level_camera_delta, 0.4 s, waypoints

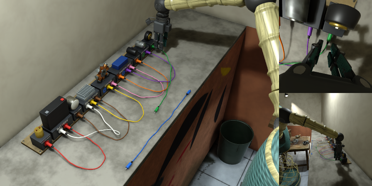R 114 966 1447, -1 100 0, 53 0 85, 26. Base. Camera 2053, 0 67 74, 100 0 0

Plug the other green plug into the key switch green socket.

R500489389501451500507 B500500500
